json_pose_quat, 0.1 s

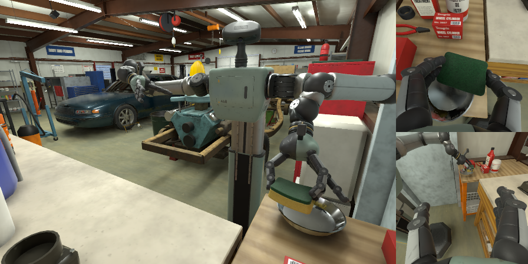R 461 -223 272, 12 93 -35, 99 -12 4, 126, tips 0 -75 145, 23 74 147, 0 74 147, -23 74 147. L 619 351 85, 73 5 -68, 3 -100 -5, 78, tips 0 51 145, 23 -39 146, 0 -45 147, -23 -100 131. Camera 1080 379 355, -81 -51 -29, -53 85 -2
{"right": {"position": [0.461, -0.223, 0.272], "rotation": [0.366, -0.606, -0.555, -0.438], "gripper": 0.126, "thumb": [0.000, -0.075, 0.145], "index": [0.023, 0.074, 0.147], "middle": [0.000, 0.074, 0.147], "ring": [-0.023, 0.074, 0.147]}, "left": {"position": [0.619, 0.351, 0.085], "rotation": [0.029, -0.917, -0.002, -0.399], "gripper": 0.078, "thumb": [0.000, 0.051, 0.145], "index": [0.023, -0.039, 0.146], "middle": [0.000, -0.045, 0.147], "ring": [-0.023, -0.100, 0.131]}}

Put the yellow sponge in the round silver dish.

{"left": {"gripper": 0.063, "thumb": [0.000, 0.047, 0.145], "index": [0.023, -0.038, 0.146], "middle": [0.000, -0.040, 0.147]}}
